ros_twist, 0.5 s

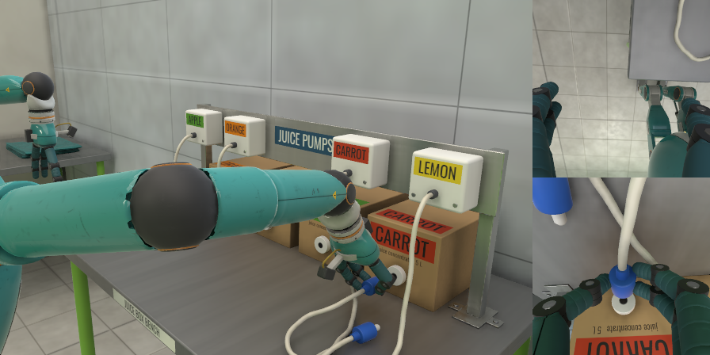R 624 -489 56, 53 0 -85, 1 100 0, 20, tips 0 -18 144, 12 19 147, -12 19 146. L 321 309 140, 0 1 -100, 0 -100 -1, 126, tips 0 75 145, 12 -74 147, -12 -74 147. Base. Camera -28 -938 469, 64 72 -27, 75 -66 1

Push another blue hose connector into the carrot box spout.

right_twist: {linear: {x: 0.067, y: -0.004, z: -0.002}, angular: {x: 0.01, y: -0.02, z: 0.04}}
right_gripper: {position: 0.005}
right_thumb: {thumb_x: 0.000, thumb_y: 0.000, thumb_z: 0.000}
right_index: {index_x: 0.000, index_y: 0.000, index_z: 0.000}
right_middle: {middle_x: 0.000, middle_y: 0.000, middle_z: 0.000}
left_twist: {linear: {x: 0.000, y: 0.000, z: 0.000}, angular: {x: 0.00, y: 0.00, z: 0.00}}
left_gripper: {position: 0.126}
left_thumb: {thumb_x: 0.000, thumb_y: 0.000, thumb_z: 0.000}
left_index: {index_x: 0.000, index_y: 0.000, index_z: 0.000}
left_middle: {middle_x: 0.000, middle_y: 0.000, middle_z: 0.000}
cmd_vel: {linear: {x: 0.000, y: 0.000}, angular: {z: 0.000}}
